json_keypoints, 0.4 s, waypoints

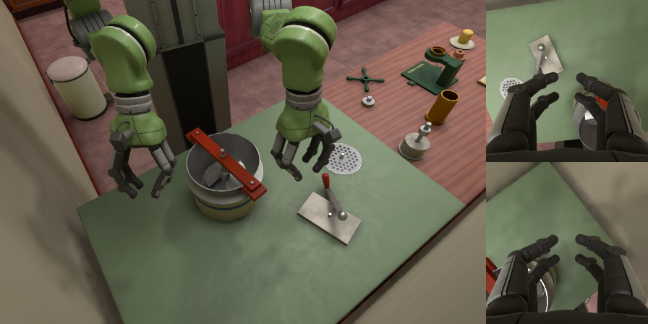R 411 -208 219, 44 -20 -88, -41 -91 1, 26, tips 18 -21 146, 18 21 146, -18 21 147, -18 -21 146. L 486 93 210, 21 1 -98, 5 -100 0, 27, tips 18 21 146, 18 -21 146, -18 -21 147, -18 21 147. Base. Camera 778 -152 707, -56 22 -80, 40 92 -3
{"right": {"points": [358.5, -183.9, 323.8, 420.5, -187.6, 218.6, 401.6, -229.3, 218.9], "thumb": [18.4, -20.9, 146.3], "index": [18.4, 21.0, 146.2], "middle": [-18.4, 21.3, 146.5], "ring": [-18.4, -21.0, 146.2]}, "left": {"points": [460.5, 91.7, 327.7, 487.0, 69.4, 210.4, 484.5, 116.2, 210.3], "thumb": [18.4, 21.5, 146.3], "index": [18.4, -21.4, 146.4], "middle": [-18.4, -21.1, 146.7], "ring": [-18.4, 21.4, 146.8]}, "base": [0.0, 0.0, 0.000]}

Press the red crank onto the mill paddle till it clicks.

{"right": {"points": [358.7, -183.7, 323.8, 420.6, -187.4, 218.6, 401.7, -229.2, 218.9], "thumb": [18.4, -20.7, 146.2], "index": [18.4, 20.8, 146.1], "middle": [-18.4, 21.1, 146.5], "ring": [-18.4, -21.2, 146.3]}, "left": {"points": [489.6, 159.8, 293.6, 526.9, 139.1, 178.9, 530.8, 186.5, 181.6], "thumb": [18.4, 21.8, 146.4], "index": [18.4, -22.3, 146.9], "middle": [-18.4, -21.6, 146.9], "ring": [-18.4, 22.0, 146.9]}, "base": [0.1, 0.0, 0.000]}
